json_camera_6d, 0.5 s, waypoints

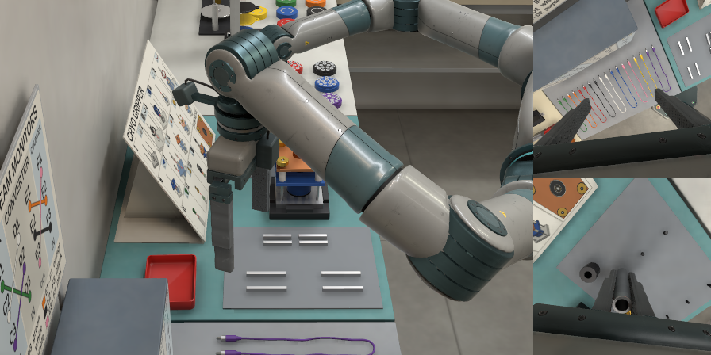R 19 -87 2128, -1 82 58, 79 -35 50, 24. L -32 74 1223, -1 82 58, 34 -54 77, 128. Base. Camera 1979, 1 -82 -58
{"right": {"position": [0.019, -0.087, 2.128], "rotation": [-0.612, -0.461, 0.642, 0.790, -0.350, 0.503], "gripper": 0.024}, "left": {"position": [-0.032, 0.074, 1.223], "rotation": [-0.941, -0.202, 0.272, 0.338, -0.541, 0.770], "gripper": 0.128}, "base": [0.000, 0.000, 0.000]}

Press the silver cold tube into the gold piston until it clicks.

{"right": {"position": [0.027, -0.153, 2.046], "rotation": [-0.619, -0.459, 0.637, 0.785, -0.353, 0.508], "gripper": 0.012}, "left": {"position": [-0.032, 0.074, 1.223], "rotation": [-0.941, -0.203, 0.271, 0.339, -0.541, 0.770], "gripper": 0.128}, "base": [0.000, 0.000, 0.000]}
